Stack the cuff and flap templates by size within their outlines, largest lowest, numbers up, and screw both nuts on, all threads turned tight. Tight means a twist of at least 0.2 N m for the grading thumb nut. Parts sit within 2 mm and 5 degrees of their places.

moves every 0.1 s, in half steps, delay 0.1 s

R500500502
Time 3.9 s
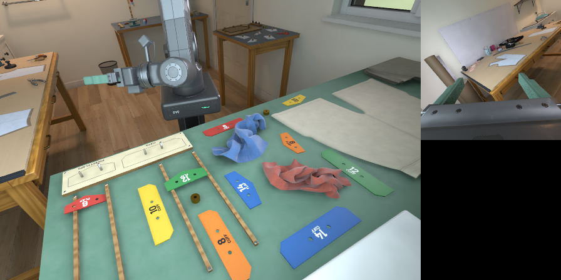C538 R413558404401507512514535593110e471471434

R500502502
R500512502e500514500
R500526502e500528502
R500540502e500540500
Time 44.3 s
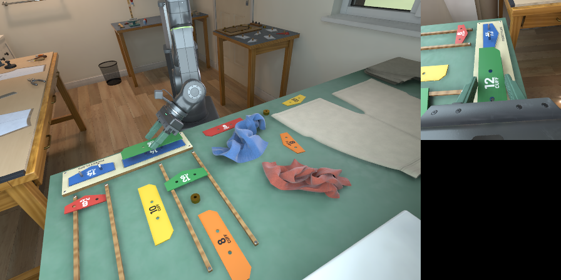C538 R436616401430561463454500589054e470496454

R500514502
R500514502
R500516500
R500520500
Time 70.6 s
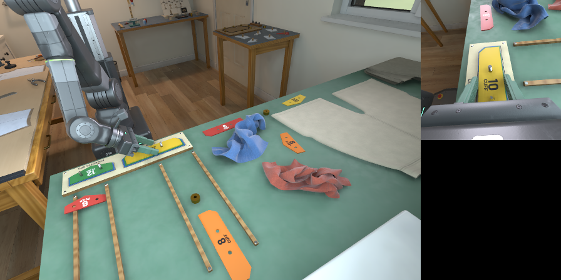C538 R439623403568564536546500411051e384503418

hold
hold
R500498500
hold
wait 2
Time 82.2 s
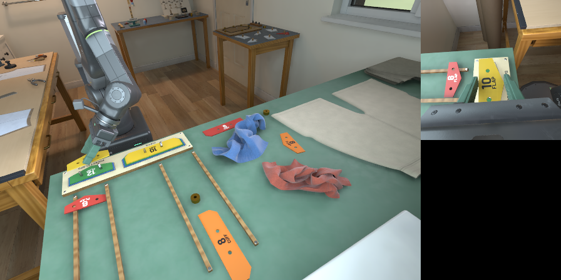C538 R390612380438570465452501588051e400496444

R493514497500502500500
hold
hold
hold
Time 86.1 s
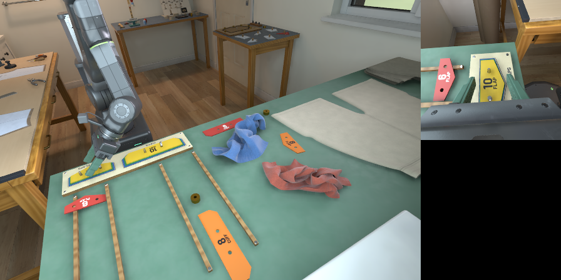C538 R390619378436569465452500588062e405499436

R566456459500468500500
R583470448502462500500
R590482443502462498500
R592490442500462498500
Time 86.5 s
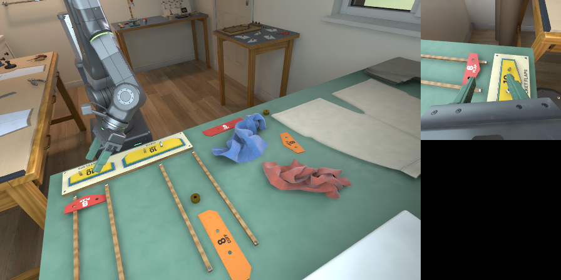C538 R403610370446570452433500575062e403497442

R594496444500462498500
R594498446502460498500
R594498446502460498500
R594500444502462498500
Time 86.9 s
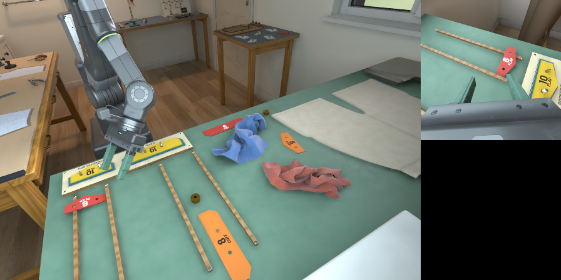C538 R423609357462571440415500553062e408499439

R594500444502462498500
R592500446502460500500
R593500448502460500500
R595500448502462498500
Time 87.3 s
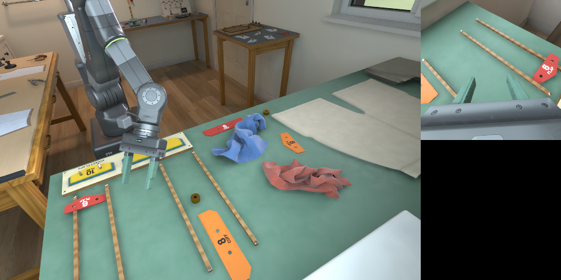C538 R444609345481572433404499527062e413503433

R595500448502462498500
R593500448502460498500
R593502448502460498500
R593504448502462500500
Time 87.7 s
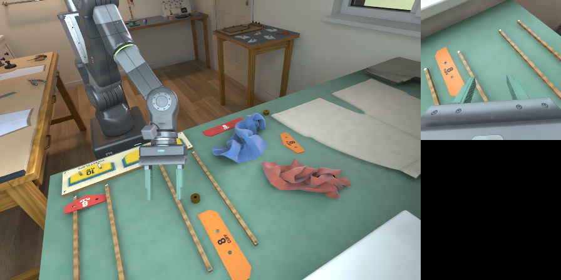C538 R465609334501573432400500498062e419508427

R589510451502462500500
R586516455500464500500
R575520461500468500500
R563526467502472500500
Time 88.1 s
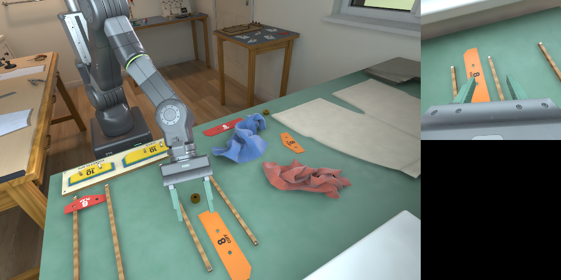C538 R484611323519574435404499470062e427516420

R547528476502478498500
R532528483500486498500
R519524491
R509518494500498500500
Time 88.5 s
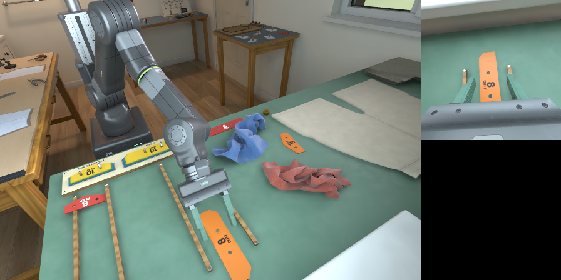C538 R496618317530574440411500455062e433524414

R504508497
hold
hold
hold
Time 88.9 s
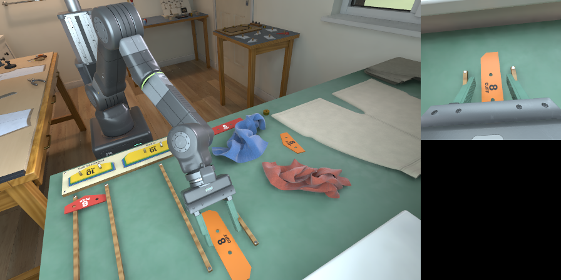C538 R497620316530574441411500455062e434526413

hold
hold
R496498503
hold
R496496501
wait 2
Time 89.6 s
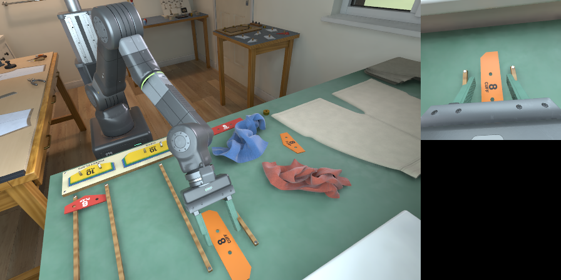C538 R497620316530574441411500455062e434526413

R498510502
R500522502
R500528502
R500526502498498500500
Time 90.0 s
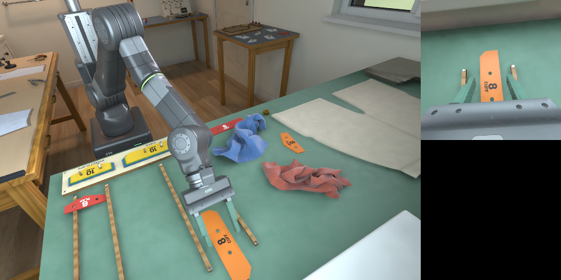C538 R497622316530574441411500455062e435527412

R498520502
R498512502
R498506500
hold
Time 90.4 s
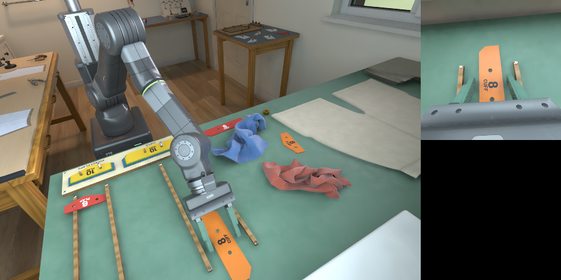C538 R497627317531574440411499454062e436529411

hold
R498500500500500500480
hold
hold
hold
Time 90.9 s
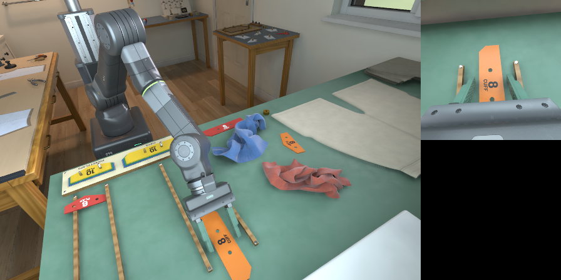C538 R497627317531574440411500454062e436529410

R498500500500502500500
hold
hold
R498500500500500500492
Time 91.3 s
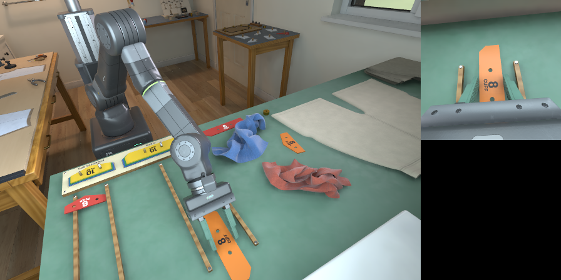C538 R497627317531574440411500454048e436529410

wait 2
R496482503500498500500
R495462505496494501500
R492442513490484502500
R486436523484474503500
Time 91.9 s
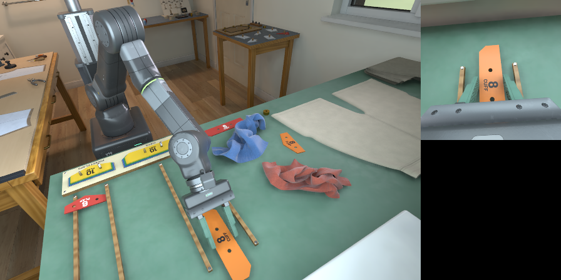C538 R497624317531573440412499453048e435527412

R475440535483468505500
R467454548485466507500
R463468559487464506500
R458478564491462508500
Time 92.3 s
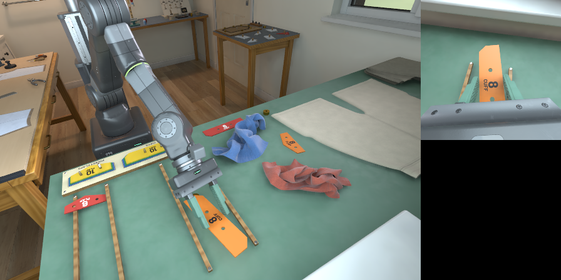C538 R493612324542568440425489435048e425516417

R454486566493462507500
R455492570495464507500
R454498575497462509500
R452500577497462509500
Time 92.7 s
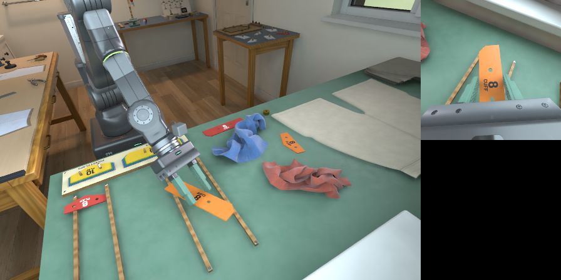C538 R483608338554567449446481418048e414508423

R448502578499462506500
R448502578501462504500
R448502578503460504500
R448502580505460505500
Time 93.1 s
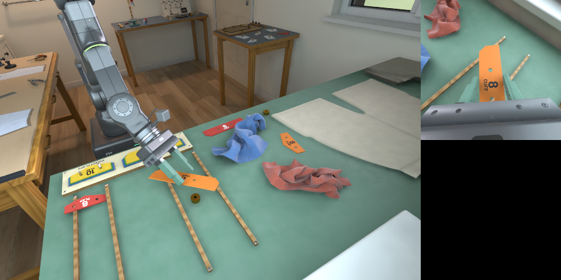C538 R473608354563569464472477407048e403502428

R445502582505462505500
R445502582507462503500
R445502582509462503500
R445502582509462505500
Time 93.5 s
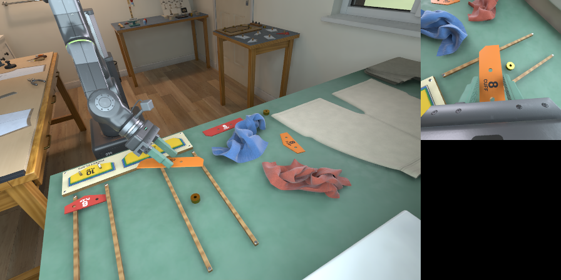C538 R461609372568572486501480402048e394498432

R445506582511462504500
R444508578513464506500
R447512572515466506500
R454514564517468505500
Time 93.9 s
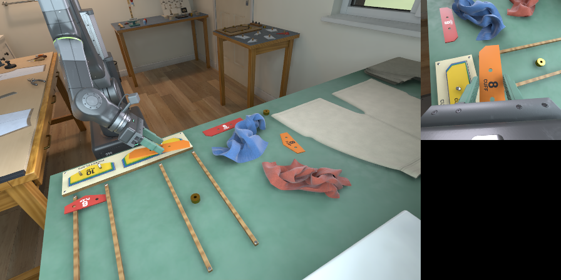C538 R449610389566574510528488405048e387496435

R462518553515476504500
R470520539511484504500
R480518526507490503500
R488514516
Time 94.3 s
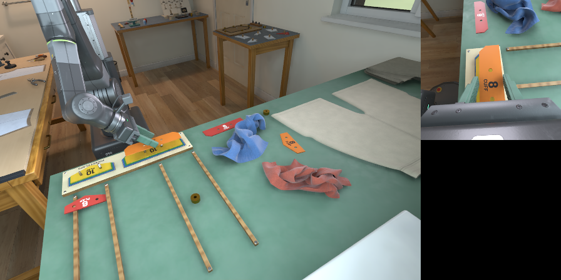C538 R441614401560574529545498411048e384496433

hold
R498502502
hold
hold
hold
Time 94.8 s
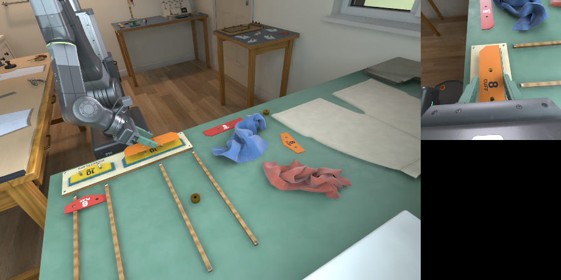C538 R439616403559574531547500412048e384497432

hold
hold
R502500500
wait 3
R500502502
R498506500
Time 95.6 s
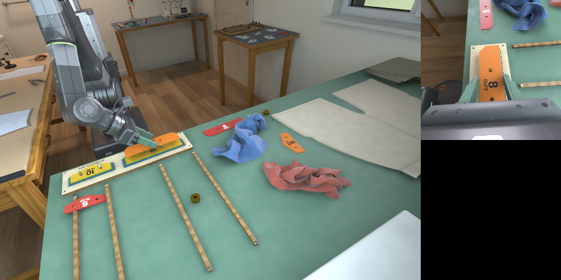C538 R440616403559574531547500412048e384497431

R498508500
R500508500
R500510500
R498512500
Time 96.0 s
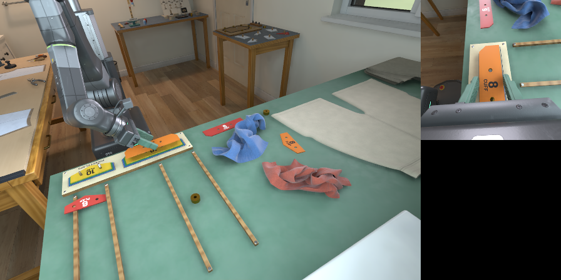C538 R440618403559574531547500412048e385498430

R498512502
R500512502
R500512500
R500512500
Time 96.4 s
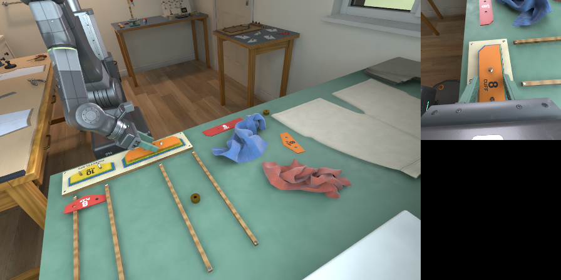C538 R439620403559574531547500412048e385499427

R500508502
R500504502
hold
hold
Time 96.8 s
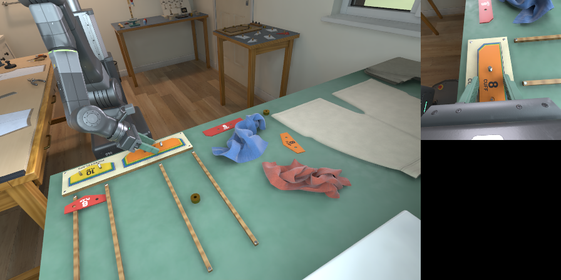C538 R439622403559574531547500412048e386500425

hold
R500500500498500500511
hold
hold
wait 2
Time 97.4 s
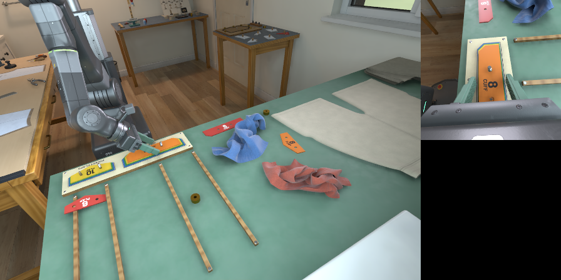C538 R439622403559574531547499412059e386499425

hold
R503482504
R507464507
R523454514
R542452523
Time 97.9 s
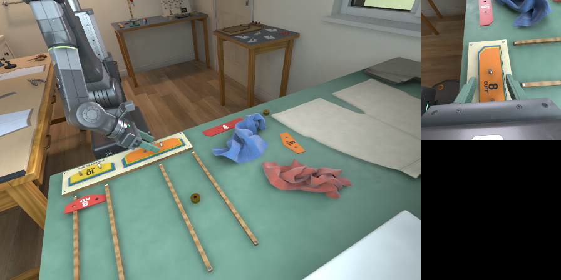C538 R440619403559575531547499412059e385498429

R565458536502498500500
R581470545
R589482550
R592490552
